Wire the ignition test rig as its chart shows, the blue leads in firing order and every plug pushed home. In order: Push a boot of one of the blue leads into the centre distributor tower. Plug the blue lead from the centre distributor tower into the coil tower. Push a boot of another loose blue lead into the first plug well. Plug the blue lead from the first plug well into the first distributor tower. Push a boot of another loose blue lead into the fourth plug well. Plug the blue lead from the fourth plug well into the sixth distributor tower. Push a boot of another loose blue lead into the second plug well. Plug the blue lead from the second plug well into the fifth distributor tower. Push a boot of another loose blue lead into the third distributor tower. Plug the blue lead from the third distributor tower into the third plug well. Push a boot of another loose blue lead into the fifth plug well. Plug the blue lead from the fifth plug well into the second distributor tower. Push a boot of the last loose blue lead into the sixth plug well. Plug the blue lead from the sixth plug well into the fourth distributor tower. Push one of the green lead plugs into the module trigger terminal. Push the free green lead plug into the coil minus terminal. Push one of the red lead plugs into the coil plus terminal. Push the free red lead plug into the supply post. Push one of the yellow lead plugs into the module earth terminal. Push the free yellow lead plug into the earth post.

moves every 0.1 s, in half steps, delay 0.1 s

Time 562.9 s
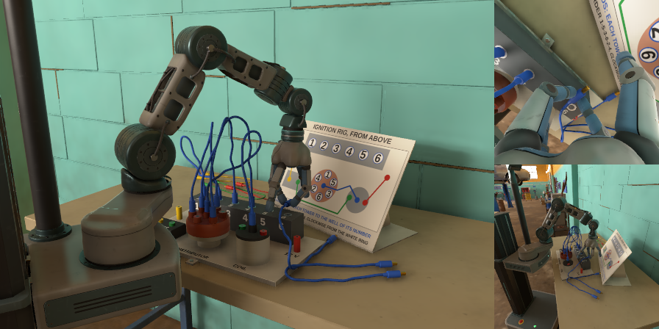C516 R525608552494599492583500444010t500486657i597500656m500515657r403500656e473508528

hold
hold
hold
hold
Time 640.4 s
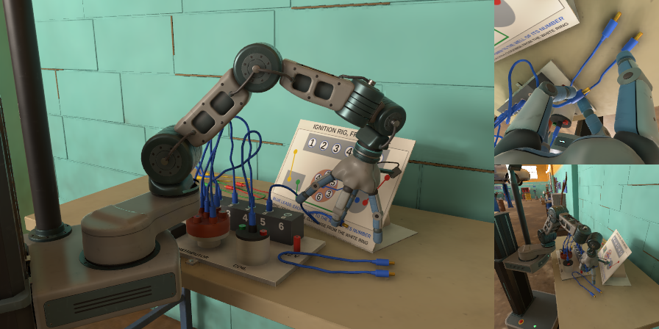C516 R550604510470594515455500410011t500486657i598500656m500515657r401500656e505517498

hold
hold
hold
hold
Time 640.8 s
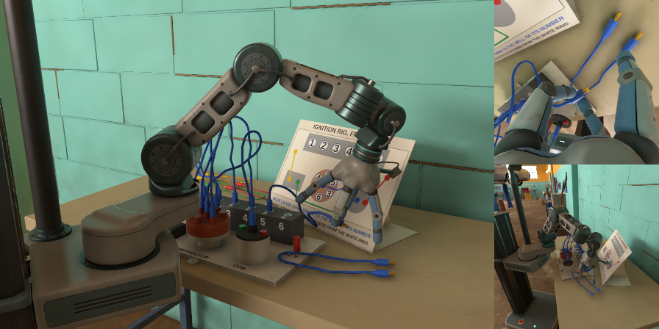C516 R550604510470594515455500411011t500486657i598500656m500515657r401500656e505517498

hold
hold
hold
hold
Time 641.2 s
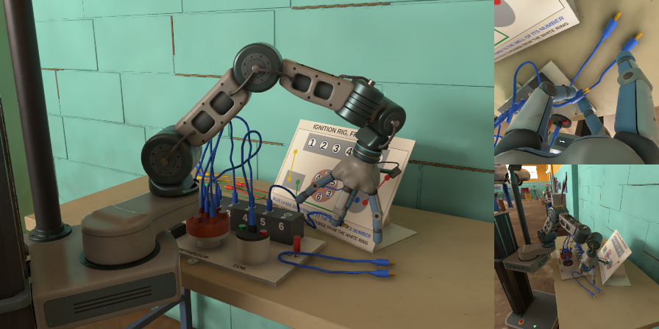C516 R550604510470594515455500411011t500486657i598500656m500515657r401500656e505517498

hold
hold
hold
hold
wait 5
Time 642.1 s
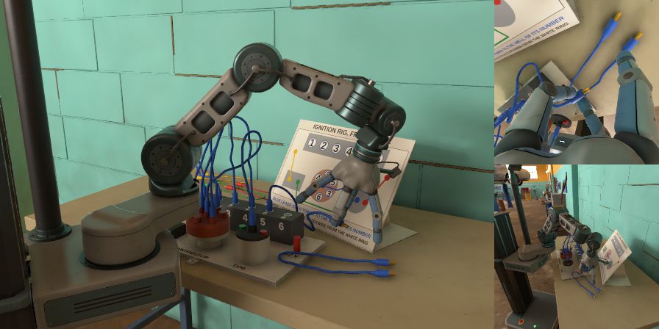C516 R550604510470594515455500411011t500486657i598500656m500515657r401500656e505517498

hold
hold
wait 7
R487504509498498496500
R474508515495498489500
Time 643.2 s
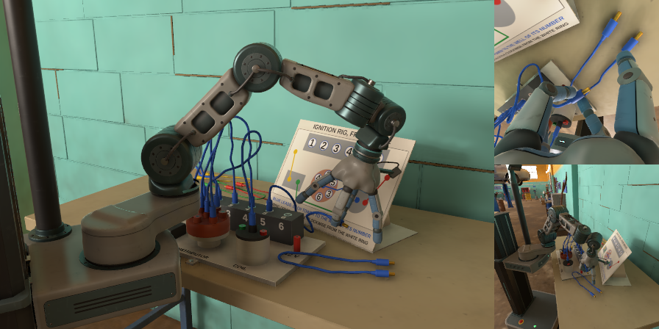C516 R549605511471594515456501410011t500486657i598500656m500515657r401500656e504516499

R457510526492498483500
R447514529490496479500
R445516530488496477500
R447518529488496477500
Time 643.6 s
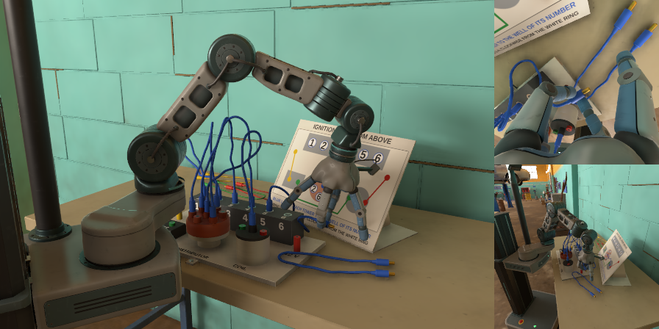C516 R540608516484598509457501410011t500486657i598500656m500515657r401500656e487511508

R455522523490498481500
R464526516492498485500
R472528513491498489500
R479524512493498493500t500507497m500485492r499500499
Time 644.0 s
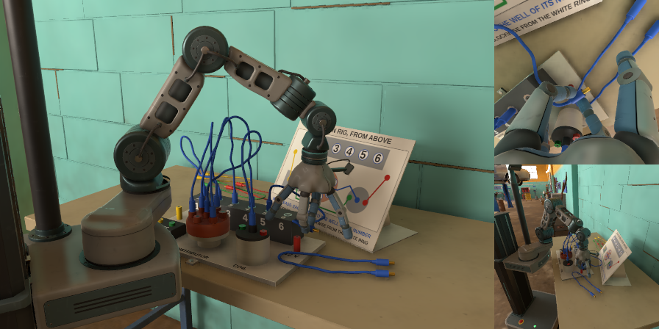C516 R533613520495600503458501409010t500486657i598500656m500515657r401500656e476508513

R487514509
hold
R498500504500500500500r502500501
hold
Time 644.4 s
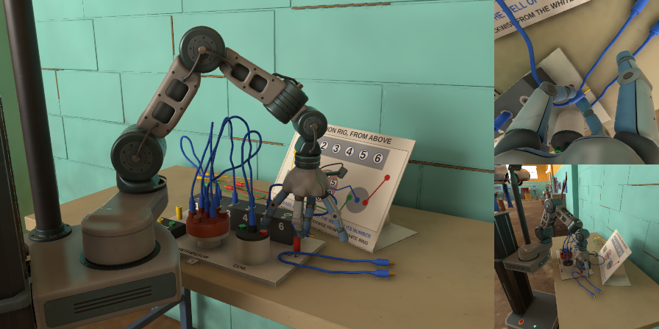C516 R531615520496600501458500409011t500486657i598500656m500515657r400500655e475508514

hold
R500508504t500509496i500500499m500482490
R500514504t500515492i501500499m500473483r499500499
R502514502t500517490m500470480
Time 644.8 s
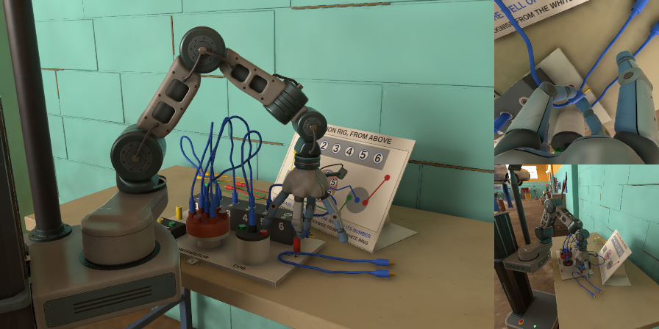C516 R531616520497600501458500409010t500486657i598500656m500515657r402500656e476508514

R504512500i501500500r500500499
R506514499i499500500r501500500
R504512498
R502510500
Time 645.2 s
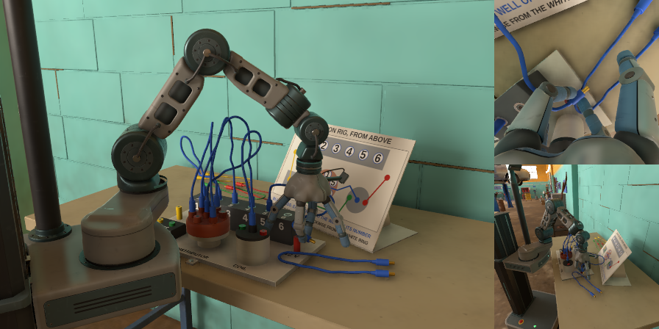C516 R532619520496600501458500409009t500487656i598500655m500515657r402500655e478510514

hold
hold
hold
hold
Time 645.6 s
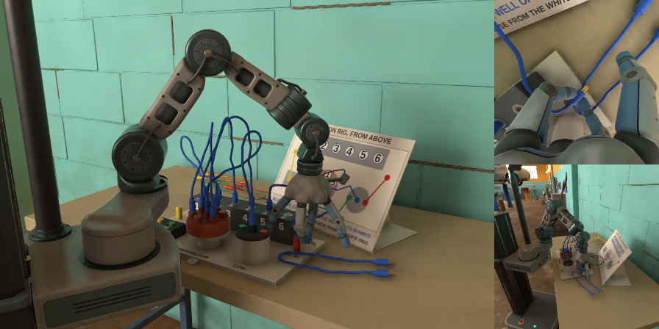C516 R533619520497600501458500409009t500487656i597500655m500515657r402500655e478510514

hold
hold
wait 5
R500510502e498508502
R500516502
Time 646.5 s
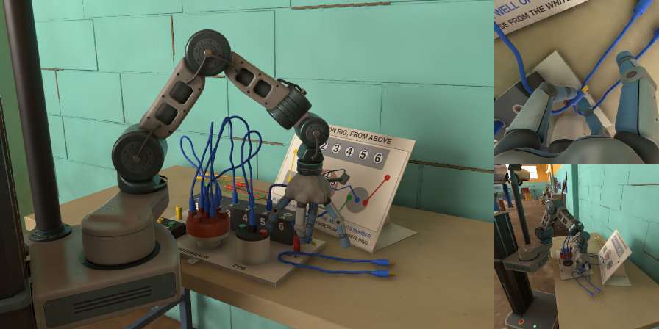C516 R533619520497600501458500409009t500487656i597500655m500515657r402500655e478510514

R498518502
R496514504
R494510503
hold
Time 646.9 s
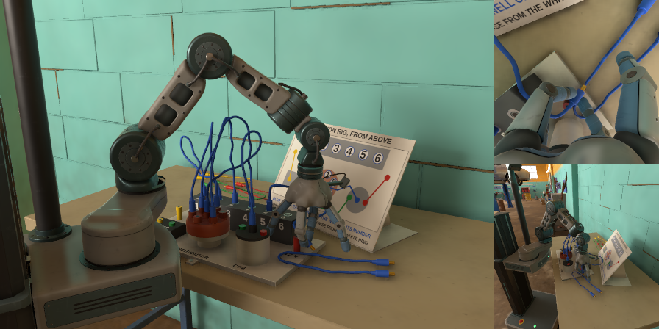C516 R533622520497600501458500409009t500487656i597500655m500515657r402500655e479512514

hold
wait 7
Rt500516491i500500501m500470479
hold
hold
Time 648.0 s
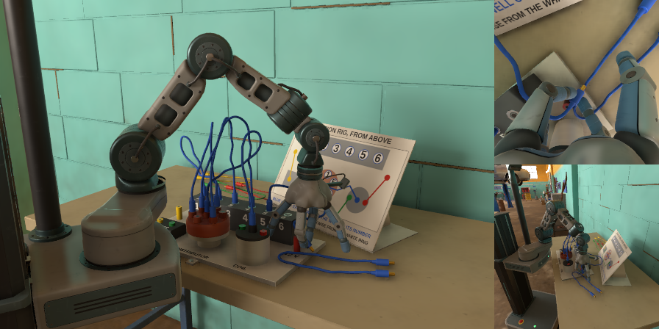C516 R533622520497600501458500409009t500487656i598500656m500515657r402500655e479511514

hold
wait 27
Rt500515492m500469479
hold
hold
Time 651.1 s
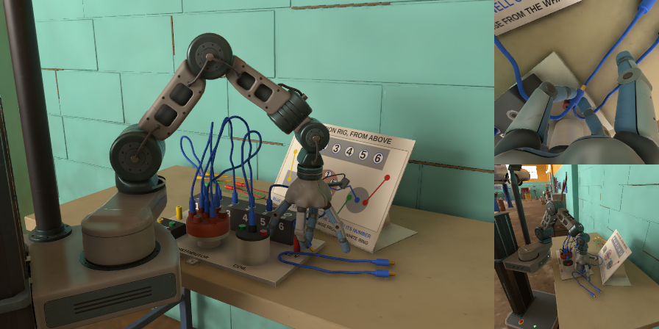C516 R533622520497600501458500409009t500487656i597500656m500514657r402500655e479511514

hold
hold
R502494500
R508480499502498502500
R512458503503496506500
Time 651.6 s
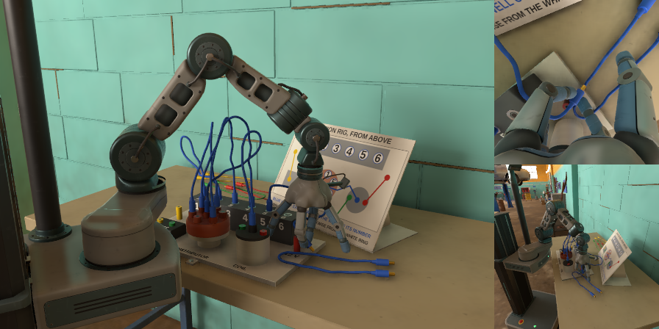C516 R533621520496600501459500409009t500486657i597500656m500514657r402500655e479511514

R515438508503492508500
R510430515505490515500
R505432527506488519500
R498440538508484523500
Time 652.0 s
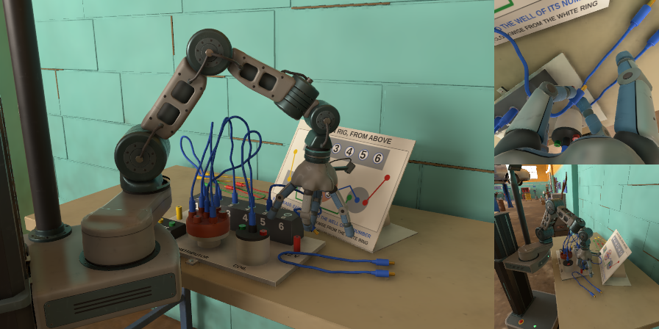C516 R535608522488599504464499407009t500486657i597500656m500514657r402500655e480509513

R489448547507480529500
R482456552509478531500
R482464552509480531500
R484474541507484525500
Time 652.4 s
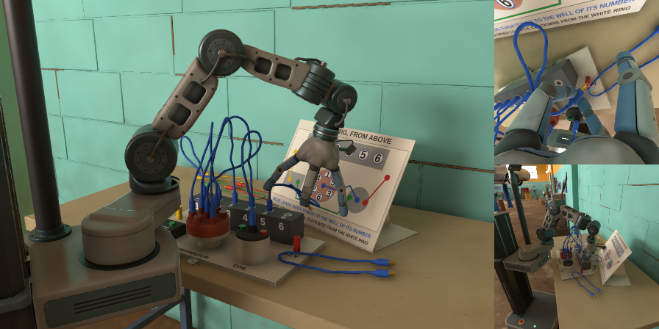C516 R532597533469595505478498402009t500486657i597500656m500514656r402500655e491511513

R489482525506490519500
R491492511
R496500502505498507500
hold
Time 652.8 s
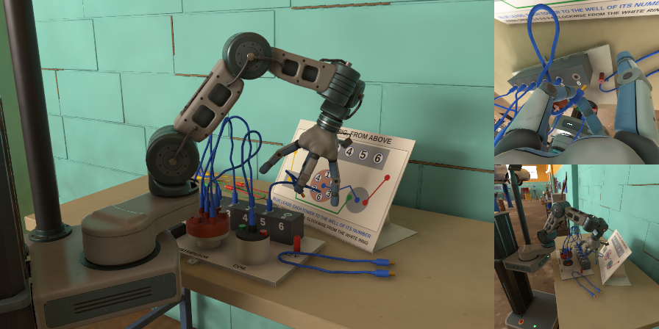C516 R530593538459591505485499401009t500486657i597500656m500514656r402500655e500512509

hold
R498502498
hold
Rt500517490m500471479
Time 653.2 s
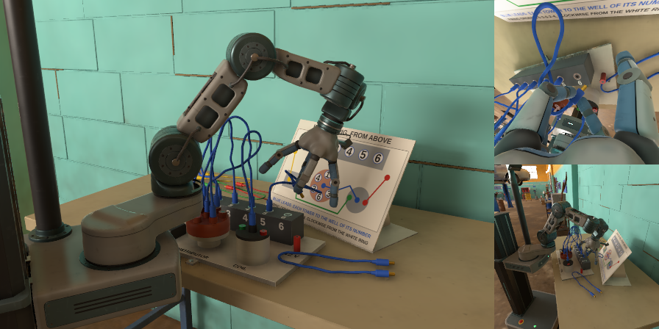C516 R530593538458591506486500401009t500486657i597500656m500514656r402500655e501512509

hold
hold
hold
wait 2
R488500499500500502500
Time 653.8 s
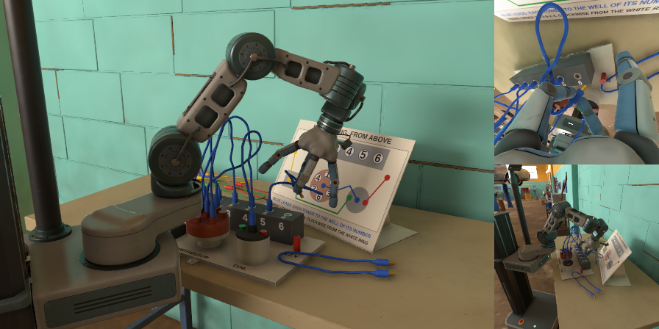C516 R530593538458591506486500401009t500486657i597500656m500513656r402500655e501512509

R476500499500500504500
R468498501501500506500
R464498498501500506500
R464498496501500508500
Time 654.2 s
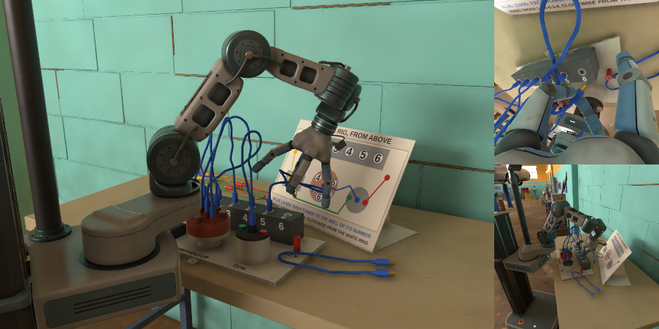C516 R524593538455589507485500401009t500486657i597500656m500513656r402500655e497510509

R462498498499500508500
R464498498499500506500
R462498498501500506500t500519489m500473483
R462498498501500508500
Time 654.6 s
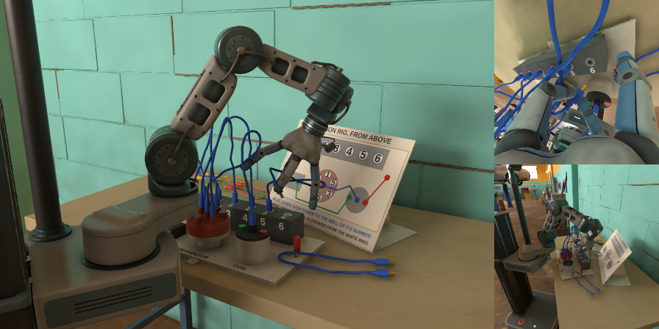C516 R515592537451587507485500401009t500486657i597500656m500514656r402500655e493508509

R464500498501500508500
R464500500501500508500
R462498500501500506500
R464500498501500506500
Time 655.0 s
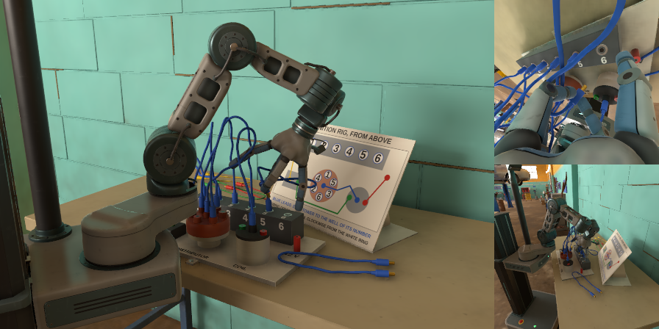C516 R508592537446584509485500401009t500486657i597500656m500514657r402500655e490506509

R466502498501500506500
R468502499501500506500
R470504499501498506500
R474504499501500506500
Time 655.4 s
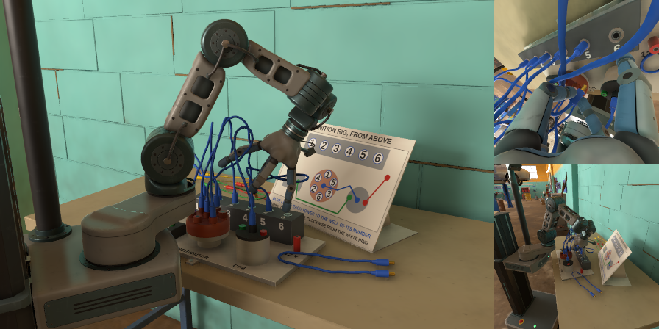C516 R501592537443581510485501401009t500486657i597500656m500514657r402500655e486505509

R476504499e485502506
R476506499502500504500
R474506499502498504500
R478504498502500504500
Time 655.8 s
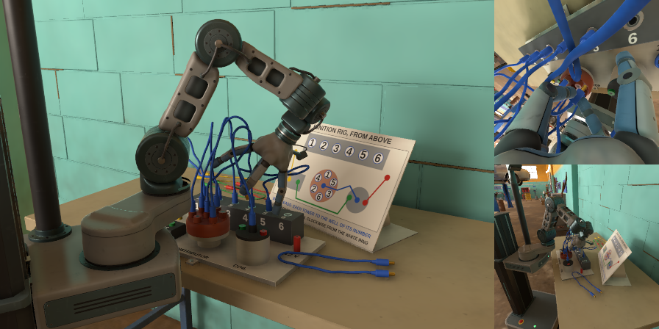C516 R495594537440579511484502401009t500486657i597500656m500514657r402500655e484505509

R480504498502500504500
R478506500502500504500
R478506500504500504500
R476504499
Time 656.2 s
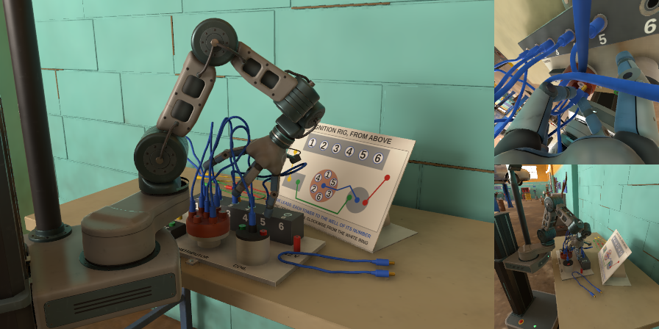C516 R491594537438578512484503401009t500486657i597500656m500514657r402500655e482504509

R476504497502500502500
R478504500502500504500
R478504500502500504500
R478506500502500504500
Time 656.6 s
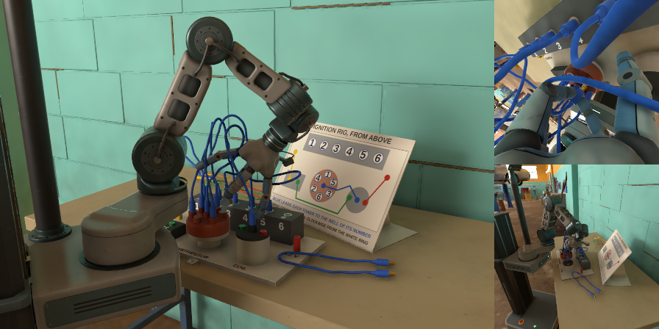C516 R486595536436575514483504401009t500486657i597500656m500514657r402500655e480504509

R476506499504500502500
R478504498504500502500
R482504498502500504500
R488502499
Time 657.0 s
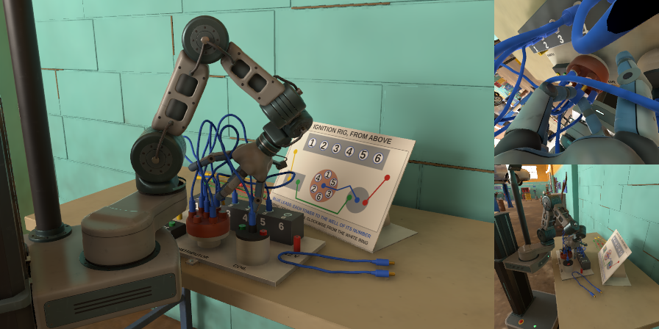C516 R481596536434573516483506402009t500486657i597500656m500514657r403500655e478503509

R496502500500500500500
R498500500
hold
hold
